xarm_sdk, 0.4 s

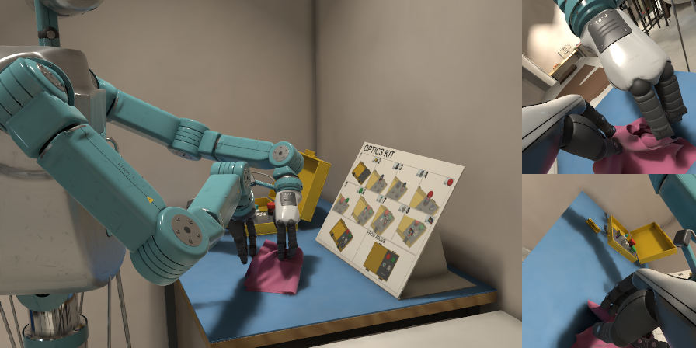R 404 50 70, 9 -2 -100, 33 94 1, 23, tips 15 28 124, 21 66 126, 4 66 125. L 487 38 69, -5 -1 -100, 9 100 -1, 0, tips 15 -38 126, 22 -51 126, 2 -47 125. Base. Camera 249 -1112 480, 16 97 -19, 98 -17 -3
right.set_servo_cartesian([403.5, 49.9, 69.9, 179.3, 5.0, 160.6])
right.set_gripper_position(200)
right.move_thumb(15.2, 28.1, 124.3)
right.move_index(21.3, 65.6, 125.5)
right.move_middle(3.9, 65.8, 125.2)
left.set_servo_cartesian([487.0, 38.1, 69.0, -179.2, -2.8, 174.9])
left.set_gripper_position(0)
left.move_thumb(15.5, -38.4, 125.5)
left.move_index(21.9, -51.1, 125.9)
left.move_middle(2.3, -46.8, 125.3)
base.move(0.0, 0.0, 0.0)

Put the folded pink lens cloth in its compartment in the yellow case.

right.set_servo_cartesian([369.1, 23.5, 81.3, 179.4, 5.0, 160.6])
right.move_thumb(15.5, 27.4, 124.6)
right.move_index(21.4, 65.5, 125.6)
right.move_middle(4.2, 66.5, 125.4)
left.set_servo_cartesian([486.8, 38.4, 91.5, -179.2, -2.9, 174.9])
left.move_thumb(18.4, -68.8, 111.8)
left.move_index(18.6, -30.5, 116.0)
left.move_middle(4.5, -38.5, 120.6)
base.move(-0.1, -0.2, 0.0)
